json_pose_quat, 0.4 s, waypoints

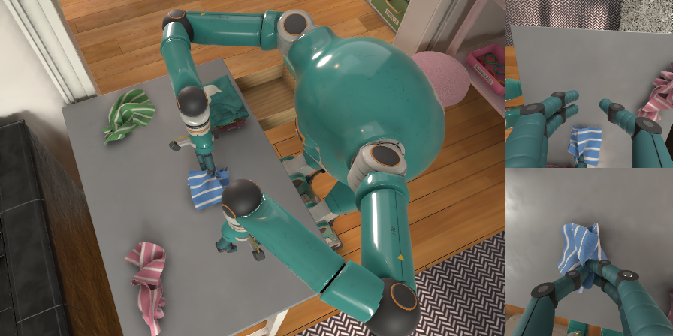R 434 -15 775, -2 26 -97, 7 -96 -26, 0, tips 0 -9 145, 12 3 146, -12 7 147. L 423 253 871, -1 1 -100, 100 8 -1, 30, tips 0 24 145, 12 -22 147, -12 -22 147. Base. Camera 516 537 1740, -18 -46 -87, -94 33 2
{"right": {"position": [0.434, -0.015, 0.775], "rotation": [0.130, -0.991, -0.037, 0.005], "gripper": 0.000, "thumb": [0.000, -0.009, 0.145], "index": [0.012, 0.003, 0.146], "middle": [-0.012, 0.007, 0.147]}, "left": {"position": [0.423, 0.253, 0.871], "rotation": [0.004, -0.677, -0.736, 0.000], "gripper": 0.030, "thumb": [0.000, 0.024, 0.145], "index": [0.012, -0.022, 0.147], "middle": [-0.012, -0.022, 0.147]}, "base": [0.000, 0.000, 0.000]}

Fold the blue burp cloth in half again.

{"right": {"position": [0.437, -0.050, 0.747], "rotation": [0.195, -0.980, -0.036, 0.007], "thumb": [0.000, 0.015, 0.131], "index": [0.012, -0.015, 0.136], "middle": [-0.012, -0.014, 0.136]}, "left": {"thumb": [0.000, 0.025, 0.145], "index": [0.012, -0.023, 0.146], "middle": [-0.012, -0.023, 0.147]}}
